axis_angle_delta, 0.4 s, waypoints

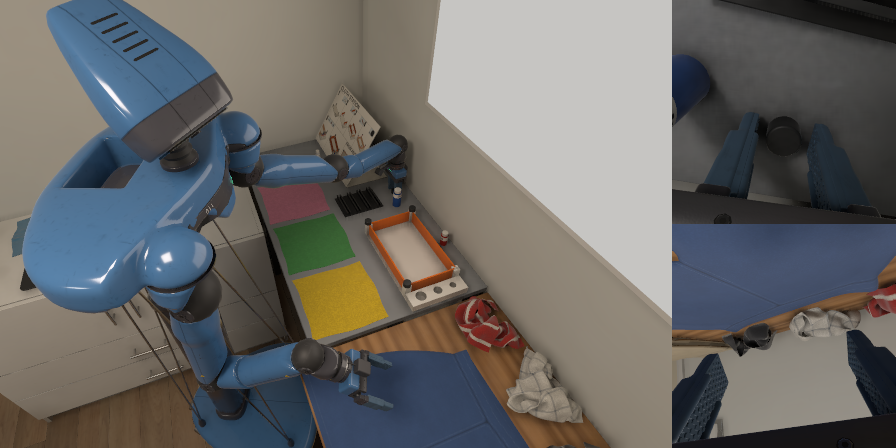R 485 -239 135, 82 0 -57, 0 100 0, 94. L 538 661 17, 0 0 -100, -45 89 0, 40. Base. Camera 434 -691 1133, -8 71 -70, 100 7 -4

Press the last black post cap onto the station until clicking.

right position: 0.0 0.0 0.0; rotation: -0.63 0.78 0.03 0.1
left position: 0.0 0.0 0.0; rotation: -0.10 0.99 -0.09 0.2; gripper: 0.0
base: 0.0 0.0 0.0
